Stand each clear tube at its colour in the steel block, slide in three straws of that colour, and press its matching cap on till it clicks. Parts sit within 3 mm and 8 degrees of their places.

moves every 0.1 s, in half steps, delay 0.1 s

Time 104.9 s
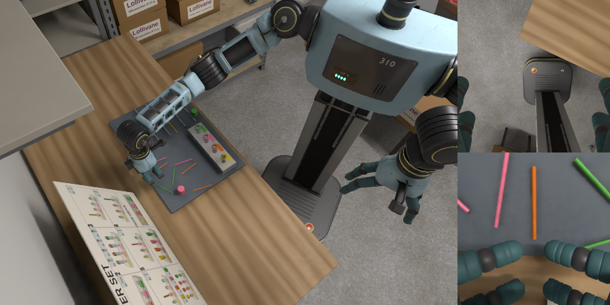C558 R442736372500600500567500426015t519484609i519515609m481515609r481485609e493675429 L583649314500600500412500548112t519566631i519434631m481434631r481566631e655620314

R506528500
R504520502
R502514502
hold
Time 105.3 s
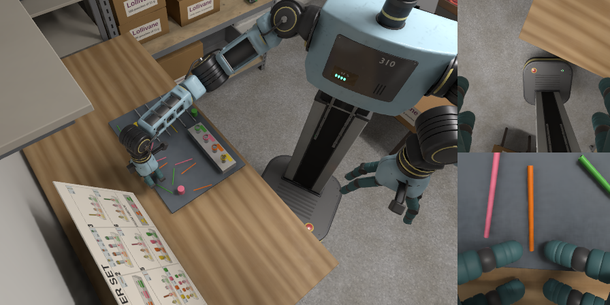C558 R443741372500600500567500426015t519484609i519515609m481515609r481485609e493676428 L583649314500600500412500548112t519566631i519434631m481434631r481566631e655620314

hold
hold
hold
Rt500505500i500495500m500495500r500505500
hold
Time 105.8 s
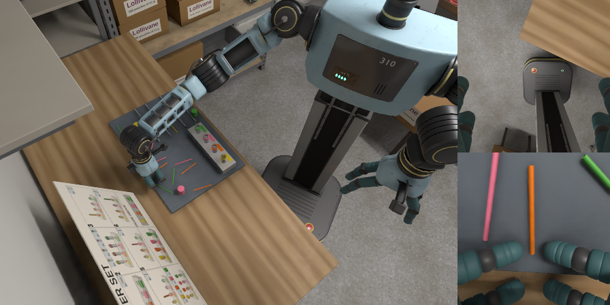C558 R443742372500600500567500426014t519485609i519515609m481515609r481485609e493676428 L583649314500600500412500548112t519566631i519434631m481434631r481566631e655620314

hold
Rt500505500i500495500m500495500r500505500
Rt500505500i500495500m500495500r500505500
Rm500495500
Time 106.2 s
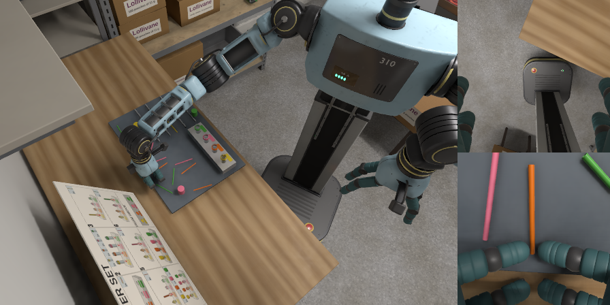C558 R442742371500600500567500426003t519491609i519510609m481509609r481490609e493676428 L583649314500600500412500548112t519566631i519434631m481434631r481566631e655620314

Rt500504500i500496500m500495500r500505500
Rt500502499i500497498m500497498r500503498
Ri500497498m500497497r500504497
Rt500502499i500496498m500496497r500504497
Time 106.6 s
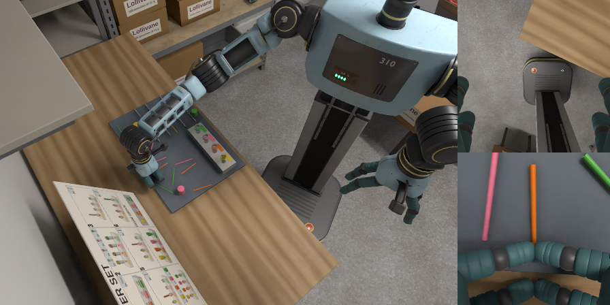C558 R443742371500600500567500426000t519494608i519506608m481506609r481493609e493676428 L583649314500600500412500548112t519566631i519434631m481434631r481566631e655620314

hold
Ri500497499e490488502
Rt500502499e482478508
R502500502e478472510
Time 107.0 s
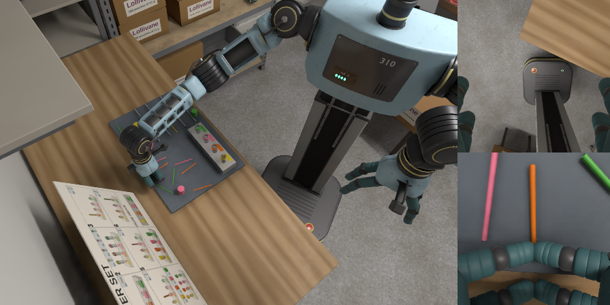C558 R443742371500600500567500426000t519495608i519506608m481506609r481494609e492675429 L583649314500600500412500548112t519566631i519434631m481434631r481566631e655620314

R502498502e482476508
R502494502e488484504
R504474502496500500500
R508444502490500500500
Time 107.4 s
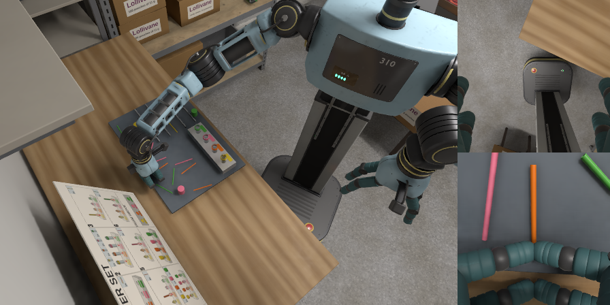C558 R443741371500600500567500426000t519495608i519506608m481506609r481494609e490671431 L583649314500600500412500548112t519566631i519434631m481434631r481566631e655620314

R518420510468500502500i500496497m500495497r500505497
R530402516442500503500t500503498
R542400524424500503500i500495497m500494496r500506496
R550406521418498503500t500504497i500494496e528460670
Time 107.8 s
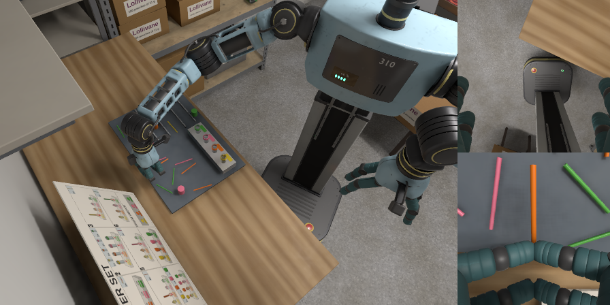C558 R445729372498598480567486427000t519495608i519506608m481506609r481494609e488667453 L583649314500600500412500548112t519566631i519434631m481434631r481566631e655620314

R558416519418496503500m500493495r500507495e560492647
R564424523414490507500i500493495r500508495e605544629
R566428535410488515500t500505496m500492494r500508494
R569432549408486525500i500492494r500509494
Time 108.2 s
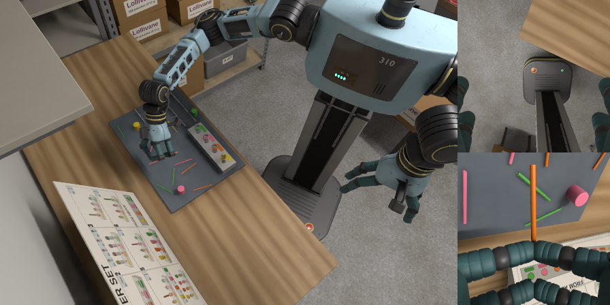C558 R456716374498577437570456444000t519495608i519505608m481505609r481494609e502670475 L583649314500600500412500548112t519566631i519434631m481434631r481566631e655620314

R573438557408486533500t500506496m500491493r500509493
R577448559412488539500i500491493
R583456557418490543500t500506495i500490492m500490492r500510492
R593466555427492551500
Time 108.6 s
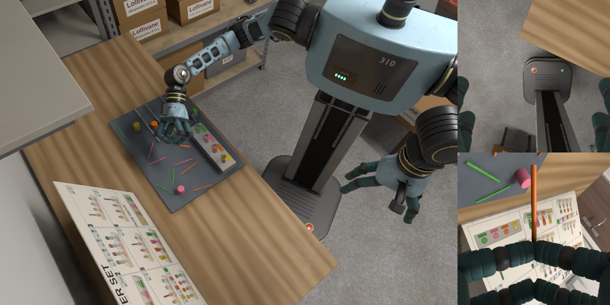C558 R468705382495536407582449475000t519495609i519506609m481505609r481495609e534685482 L583649315500600500412500548112t519566631i519434631m481434631r481566631e655620314

R607472551437492559500t500507494i500489491m500489491r500511491e677548446
R620484541457492571500
R626496529477494576500i500488490m500488490r500512490
R600506517493498564500
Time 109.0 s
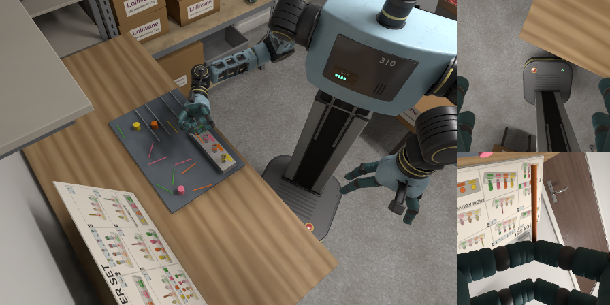C558 R486700389493503400597475493000t519495608i519506609m481505609r481495608e562690475 L583649314500600500412500548112t519566631i519434631m481434631r481566631e655620314

R566512509499498544500t500508493i500487488m500487489r500513489
R532516506
R512518504t500509493i500486487m500486488r500514488
hold
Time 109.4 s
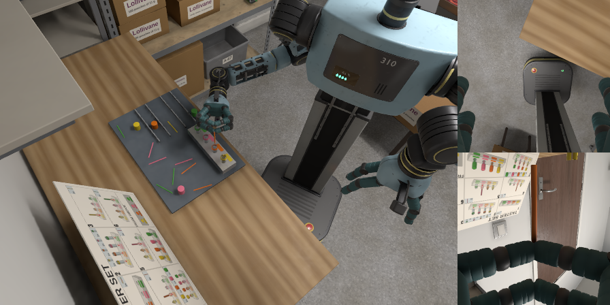C558 R497702391494500400600499494000t519495608i519506609m481505609r481495608e570688472 L583649314500600500412500548112t519566631i519434631m481434631r481566631e655620314

Rt500509492i500485486m500485487r500514487
hold
Rt500510492i500484485m500485486r500515486
hold
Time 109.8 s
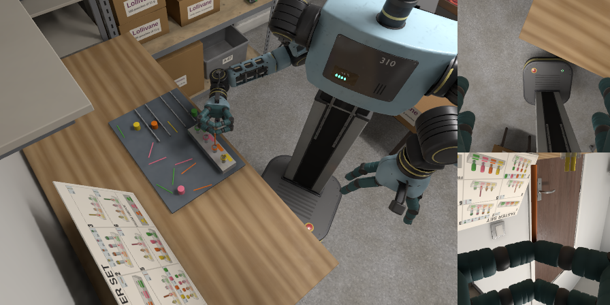C558 R497703391494500400600499494000t519495608i519506609m481505608r481495608e570688472 L583649314500600500412500548112t519566631i519434631m481434631r481566631e655620314

hold
R500502502500500502500
R500506502
R500510502
R500514502
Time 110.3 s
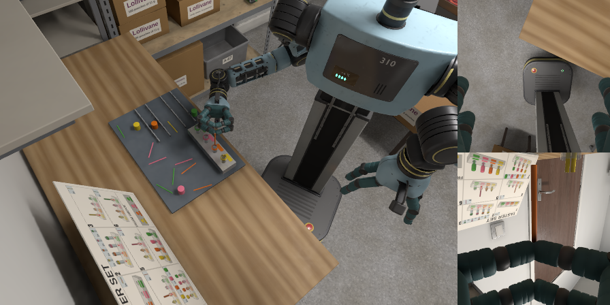C558 R497704391494500400600500494000t519495608i519506609m481505608r481495608e570689472 L583649314500600500412500548112t519566631i519434631m481434631r481566631e655620314

R500514502
R500514502
R500514502
R500514502
